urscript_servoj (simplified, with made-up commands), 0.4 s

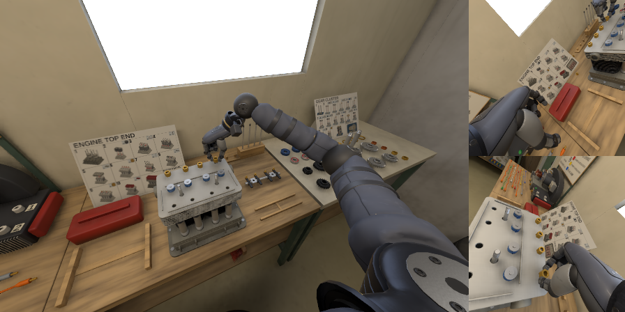R joints 73 43 -57 95 88 -76 -13, 565 -144 256, -1 -1 -100, 49 87 -1, 5, tips 15 32 124, 16 59 125, 7 45 63, -10 43 56, -22 42 51. L joints 101 83 -75 110 98 -77 4, 469 371 351, -1 0 -100, -91 42 1, 43, tips 15 -7 125, 15 -87 126, 6 -43 74, -10 -40 66, -22 -39 60. Torso joints 682. Base. Head -23 39. Camera 128 -34 625, 72 -31 -63, -39 -92 0
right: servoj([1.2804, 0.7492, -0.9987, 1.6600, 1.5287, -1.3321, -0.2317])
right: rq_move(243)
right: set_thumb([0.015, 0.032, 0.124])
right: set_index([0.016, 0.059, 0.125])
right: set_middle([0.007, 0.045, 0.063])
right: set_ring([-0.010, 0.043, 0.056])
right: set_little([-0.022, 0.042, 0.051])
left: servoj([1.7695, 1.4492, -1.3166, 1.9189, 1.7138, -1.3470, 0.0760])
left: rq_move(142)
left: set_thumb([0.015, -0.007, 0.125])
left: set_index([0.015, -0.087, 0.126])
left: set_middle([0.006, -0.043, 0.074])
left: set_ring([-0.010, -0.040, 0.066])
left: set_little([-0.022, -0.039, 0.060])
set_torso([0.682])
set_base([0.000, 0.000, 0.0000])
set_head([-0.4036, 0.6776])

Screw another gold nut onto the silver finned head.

right: servoj([1.3194, 0.7357, -1.0928, 1.8943, 1.0131, -1.4854, 0.8010])
right: rq_move(255)
right: set_thumb([0.017, 0.042, 0.122])
right: set_index([0.017, 0.050, 0.122])
right: set_ring([-0.011, 0.043, 0.056])
right: set_little([-0.021, 0.041, 0.052])
left: servoj([1.7692, 1.4475, -1.3169, 1.9174, 1.7126, -1.3472, 0.0762])
left: set_ring([-0.010, -0.039, 0.065])
left: set_little([-0.021, -0.039, 0.060])
set_base([0.000, 0.000, 0.0004])
set_head([-0.4007, 0.6792])
